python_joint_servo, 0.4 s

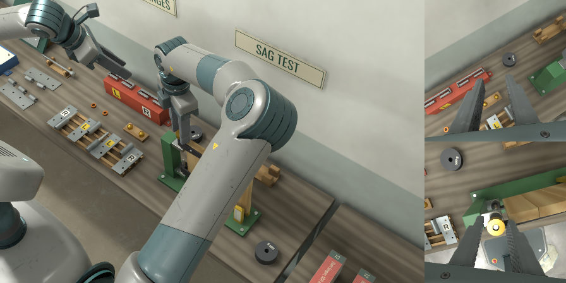R joints 128 8 -118 98 -52 68 96, 539 30 222, 0 0 -100, -40 -92 0, 37. L joints 97 58 -62 128 89 -90 -134, 557 237 314, 52 -24 -82, -42 -91 0, 34. Torso joints 642. Base. Camera -53 -544 1196, 49 39 -78, 61 -79 -1
right.servo_j([2.240, 0.135, -2.061, 1.708, -0.911, 1.185, 1.679])
right.gripper.move(0.037)
left.servo_j([1.694, 1.009, -1.089, 2.235, 1.546, -1.566, -2.342])
left.gripper.move(0.034)
torso.move(0.642)
base.move(0.000, 0.000, 0.000)

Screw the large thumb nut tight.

right.servo_j([2.175, 0.166, -1.969, 1.709, -0.992, 1.260, 1.233])
left.servo_j([1.693, 1.008, -1.090, 2.235, 1.545, -1.566, -2.342])
